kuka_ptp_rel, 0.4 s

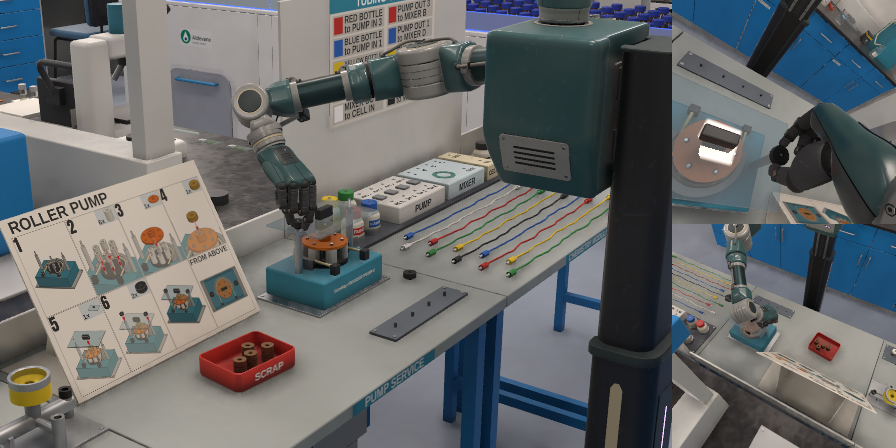R joints 79 10 -94 48 115 -102 -128, 546 -13 163, -1 0 -100, -97 22 0, 13, tips 15 28 125, 15 67 125, 6 43 74, -10 41 66, -22 39 59. Torso joints 789. Base. Camera -528 1342 768, 55 -76 -33, -81 -59 0

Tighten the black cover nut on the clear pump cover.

PTP_REL {A1 0.99, A2 -0.36, A3 -2.27, A4 -0.43, A5 1.99, A6 0.51, A7 -0.65}
GRIP(0.0)
SET_thumb({thumb_x 1.2, thumb_y 8.8, thumb_z -2.5})
SET_index({index_x 1.1, index_y -9.1, index_z -1.6})
SET_middle({middle_x 0.0, middle_y -0.1, middle_z -1.9})
SET_ring({ring_x 0.0, ring_y 0.0, ring_z -2.1})
SET_little({little_x 0.5, little_y 0.0, little_z -1.4})
SET_torso({t1 -1.2})
